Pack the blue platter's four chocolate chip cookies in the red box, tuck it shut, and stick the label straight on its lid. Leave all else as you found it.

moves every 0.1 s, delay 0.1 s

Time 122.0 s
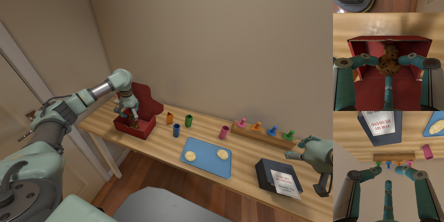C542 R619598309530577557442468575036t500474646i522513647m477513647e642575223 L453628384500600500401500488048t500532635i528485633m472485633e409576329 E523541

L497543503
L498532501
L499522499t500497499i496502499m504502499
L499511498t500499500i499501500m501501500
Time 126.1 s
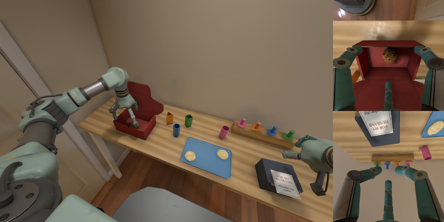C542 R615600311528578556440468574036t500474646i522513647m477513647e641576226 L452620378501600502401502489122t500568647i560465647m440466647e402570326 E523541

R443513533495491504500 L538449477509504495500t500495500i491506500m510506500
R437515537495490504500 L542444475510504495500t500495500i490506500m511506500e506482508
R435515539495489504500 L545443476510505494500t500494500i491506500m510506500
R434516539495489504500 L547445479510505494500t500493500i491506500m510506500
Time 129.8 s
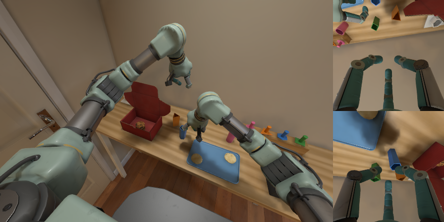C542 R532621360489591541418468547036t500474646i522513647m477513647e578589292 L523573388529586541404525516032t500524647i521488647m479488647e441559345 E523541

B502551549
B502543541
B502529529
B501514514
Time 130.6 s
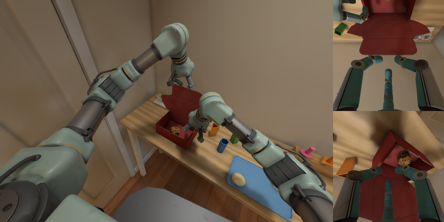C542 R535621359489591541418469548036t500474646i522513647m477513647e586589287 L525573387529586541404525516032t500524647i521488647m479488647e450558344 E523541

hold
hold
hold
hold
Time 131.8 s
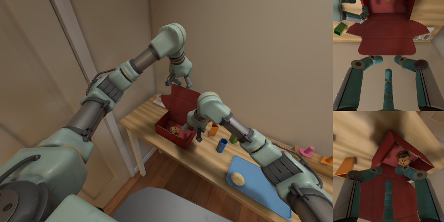C542 R534621359490591541417469548036t500474646i522513647m477513647e586590286 L524574387530586541405526515032t500524647i520488647m479488647e450559343 E523541

R503534496t500504500i496498500m504498500 L505526500t500494500i496503500m505503500
R502534496t500505500m505497500 L504527500t500494500i495503500m505503500
R501532497i496498500 L502525500501500500500t500495500i495502500m505503500
R501521498t500505500i496497500m505497500 L501517499503500498500t500494500i495502500m505503500
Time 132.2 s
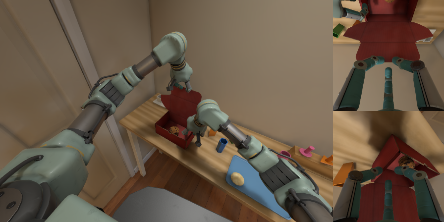C542 R534630359490591540418469548031t500477646i520512647m480511647e586595284 L525580388529587541404525515021t500518647i516491647m484491647e450563343 E523541

R500512498t500505500i496497500m505497500 L501509498504500497500t500494500i495503500m505503500
Rt500499500i496497500m505497500 L501503498506500496500t500494500i495503500m505503500
R500501498t500498500i495498500m505497500 L501501498506500496500t500494500i495503500m501500500
Ri495498500m505497500 L500500499507500495500t500494500i494503500m501500499
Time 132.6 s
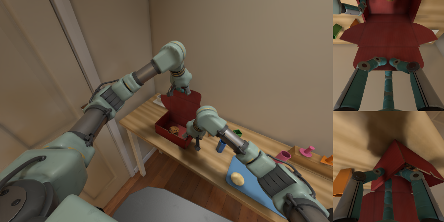C542 R534636358490591541418469548020t500480647i515509647m486508647e585598282 L526585388531584544405527516009t500510647i511494647m487493648e449569342 E523541

R501500499i495498500m505497500 L500500499507500495500i494503499
Ri495497500m506497500 L499500497507500495500t500496498i495503497m509505496
Ri495497500m506497499 L498501494509500494500t500490493i486507490m518511490
Ri495497500m506497499 L494503489512500492500t500483488i479512483m527516482
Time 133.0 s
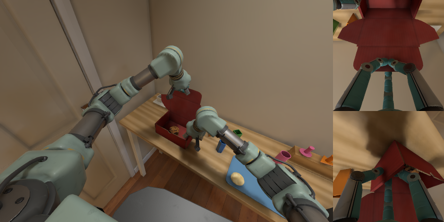C542 R534636359490591541418469548013t500479647i510506647m491505648e585598282 L526585388535579550406530518006t500507647i508496647m486491649e446573341 E523541

Ri495497500 L490505484515500489500t500481488i477513482m529517480e474535486
Rt500503499i496497497m505497497 L487507480517500488500e469542481
Rt500511496i486492491m514491491 L485509478519500487500i478512483
Rt500518492i479487484m523487483 L486511479519500486500
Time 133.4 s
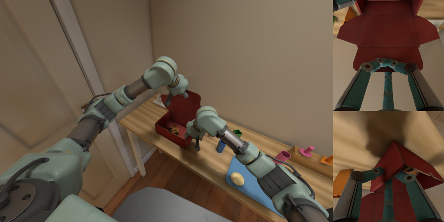C542 R534636359490591541418469548009t500479647i507504648m493504648e585598282 L524586385542569559409536522002t500505646i506497646m487492648e439580338 E523541

Rt500520490i476486481m525485480 L488512481520500486500
L490514485520500486500
Rt500518491i477487482 L492515487520500487500
L493516489519500487500
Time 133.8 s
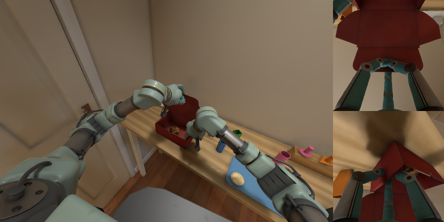C542 R535637359490591541418470548004t500482646i506503646m495503647e585599283 L520589379551546572416545531002t500505645i506497646m488492648e428597328 E523541

L494517490519499487500
L494519491520499486500m526516481
L494523492520499486500
L495527493520500486500
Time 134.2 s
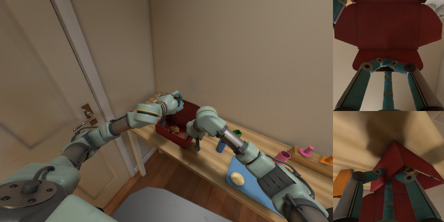C542 R535636359490591541418470548004t500482646i506503646m495503647e585599283 L518593377556524579423549540000t500505645i506497646m490493647e421609316 E523541

L496531494520500487500
L498533496518500489500
L500533497515500491500
L501525498m523515483
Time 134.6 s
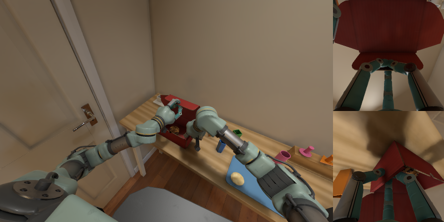C542 R535636359490591541418470548004t500483646i506504646m495503647e585598283 L517600376558500582430551550000t500504645i506496646m491493646e420621302 E523541

hold
hold
L500504500t500483489
hold
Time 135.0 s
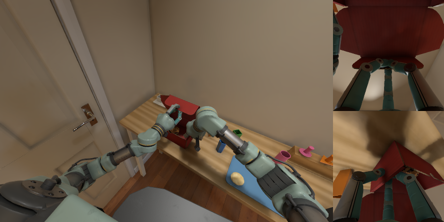C542 R535637359490591540418470548004t500483646i506503646m495503647e585599283 L517605375558493581432550553000t500505646i506496646m491494646e421624298 E523541

hold
hold
Rt500517491i478487482m524486481 L500496500498500502500m522514484
Rt500511494i486492489m515491488 L500491499495500504500t500491493i487508489m515510489
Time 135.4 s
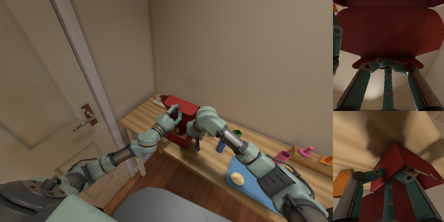C542 R535637359490591541418470548004t500483646i506504646m495503647e585599283 L517605375558492581432550553000t500505646i506496646m491494646e421624297 E523541

Rt500500499i503502497m497501497 L500483499492500506500t500506498i502499497m501501497
R500497498t500493501i515509500m484509500 L499479498489499508500t500517501i513493501m490495501
R500496498t500491501i516509501m482509500 L499476497487500509500t500518502i514492502m488494502
R501495498t500491501i515508502m482509501 L499476496485500511500t500510503i507495503m493497503
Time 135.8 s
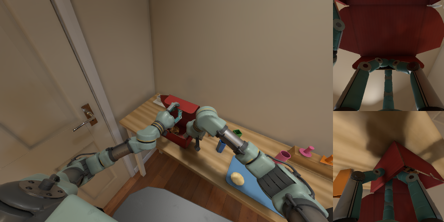C542 R535636359490591541418469548017t500479646i512508645m488507645e585598283 L517601375558502582429550549013t500515645i511494645m487492645e419618305 E523541

R501492498t500496501i508504501m492504501 L499475494484501511500t500508501i508495501m490495501
R501487498i503501500 L497473491484501512500t500504500m492496500
R502471498t500501500m501500500 L491468486483501513500m494497499
R505456497 L485463484482503515500m500500499
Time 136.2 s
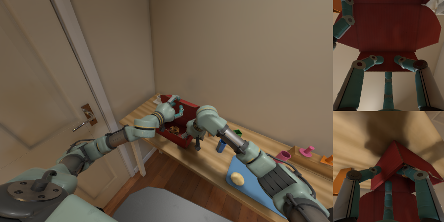C542 R535634359490591541417469548038t500473647i523513646m477513647e586597283 L516595374557521580423549541036t500525647i521488646m475486647e420608316 E523541

R517447493 L478462497483510518500
R530446489 L473464516485518519500
R543450485 L470468537487526520500m502501500
R549454483501499500500e541476489 L469472551488530518500
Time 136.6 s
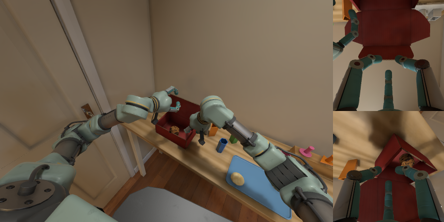C542 R540620357490591541418469548037t500474646i523513646m477513646e594588285 L510585374558544569419541542037t500526647i522487646m476486646e413588325 E523541

R549459487502497499500e537480487 L471479557490532517500
R544463493504494498500 L474488558491533516500
R534469505506489495500 L479504554493533516500
R523474514509485494500 L484518550493533516500
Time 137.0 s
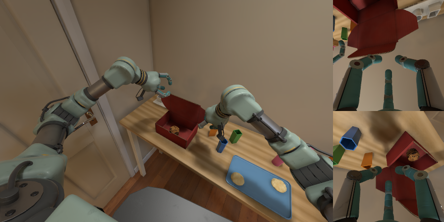C542 R554608354489590543416469544037t500474646i523513646m477513646e604582281 L501581391565563543428532562036t500526647i522487646m477487646e412573331 E523541

R514479521511483492500 L488530544495531516500
R507483524512482492500 L491535539496528515500
R504486525512482492500 L493537533497525513500
R503488521510484493500 L495533527497520511500
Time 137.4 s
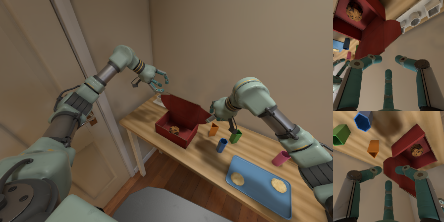C542 R558602360488586550407472526037t500474646i523513646m477513646e604582281 L497590405563575518446526580036t500526647i522487646m477487646e427569338 E523541

R502490517508487494500 L496527520498516509500
R502493510 L498517511498510507500
R501495505503496498500 L499509504
L499503499500502502500
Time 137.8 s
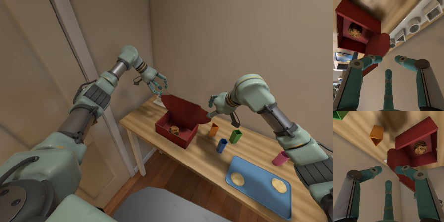C542 R558599366486583555403476511037t500474646i523513646m477513646e602582281 L495598411558581505458524588036t500526647i522487646m477487646e440564342 E523541

hold
R500498498501500500500
L500498498
hold
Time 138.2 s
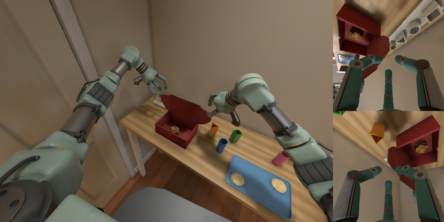C542 R558599366486582555403477510037t500474646i523513646m477513646e602582282 L495599411557582504459524588036t500526647i522487646m477487646e441564342 E523541

R501499498
hold
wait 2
L500498496
R499499498
